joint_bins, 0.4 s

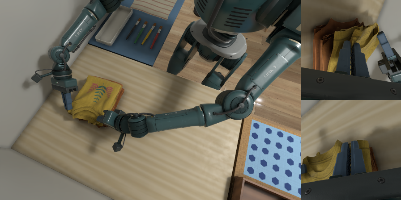R joints 65 35 -69 49 -75 43 -14, 701 -246 82, 55 50 -67, 28 -86 -42, 4. L joints 66 3 -77 44 -76 35 -138, 644 -105 77, 34 -74 -58, 24 -52 82, 4. Torso joints 399. Base. Camera 631 146 684, -29 -25 -93, -68 74 1

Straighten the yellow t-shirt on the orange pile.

125 126 129 124 130 127 123 14 127 125 129 121 129 130 124 9 128 128 128 128
